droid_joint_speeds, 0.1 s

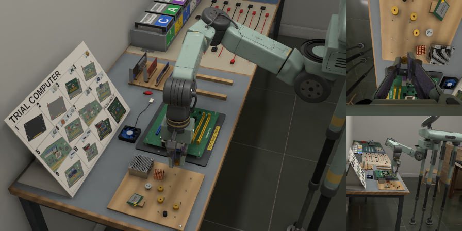R joints 10 107 -86 107 -73 88 1, 562 338 79, 1 1 -100, 100 10 1, 15. Torso joints 601. Base. Camera 302 1089 936, 26 -71 -65, -94 -33 -1

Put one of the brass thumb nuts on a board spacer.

[0.65, -0.25, 0.34, 0.65, -0.14, 0.26, -1.86, 1.00, 0.005, 0.000, 0.000, 0.00]
